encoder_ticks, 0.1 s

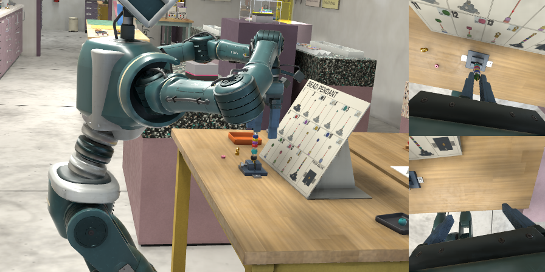R joints 116 78 -89 131 -67 107 -123, 297 -301 1054, 0 -1 -100, 0 -100 1, 110. L joints 100 11 -90 91 -80 91 -110, 423 -23 991, 0 0 -100, -18 -98 0, 14. Torso joints 358. Base. Camera -395 -1645 1383, 36 90 -23, 93 -36 6
3371,2934,1039,3542,1281,3262,645,110,3190,2173,1020,3085,1142,3089,796,14,358,0,0,2048

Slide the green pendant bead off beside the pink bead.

3371,2934,1039,3542,1281,3262,645,110,3211,2171,1038,3073,1163,3112,791,9,358,0,0,2048
